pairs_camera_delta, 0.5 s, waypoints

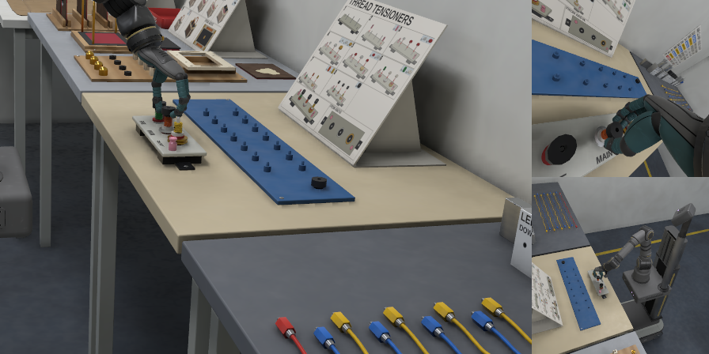R -178 -124 1621, -9 95 31, 84 24 -49, 26, tips 13 19 105, 20 58 106, 5 58 105. Base. Camera 470, 8 -95 -31

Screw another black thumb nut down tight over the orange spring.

position x=+0 y=-1 z=+0 rotation rx=+6.2 ry=-63.5 rz=-21.2 grip=+1 thumb thumb_x=+0 thumb_y=+1 thumb_z=+0 index index_x=+0 index_y=+0 index_z=+0 middle middle_x=+1 middle_y=+1 middle_z=+0 | base forward=+0 left=+0 turn_left=+0.0
